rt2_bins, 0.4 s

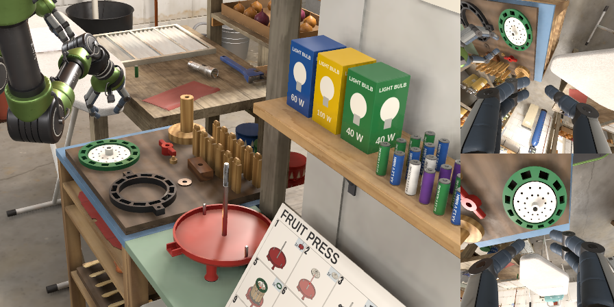R 396 234 970, 4 37 -93, -99 10 0, 39, tips 0 -29 145, 12 28 146, -12 28 146. L 349 450 1115, 46 -26 -85, -4 95 -31, 24, tips 0 21 146, 12 -20 147, -12 -20 147. Base. Camera -115 -1528 1773, 41 79 -46, 90 -44 3

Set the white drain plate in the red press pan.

0 128 128 111 128 128 128 175 128 128 128 128 128 128 128 128 128 128 128 111 128 128 128 206 128 128 128 128 128 128 128 128 128 128 128 128
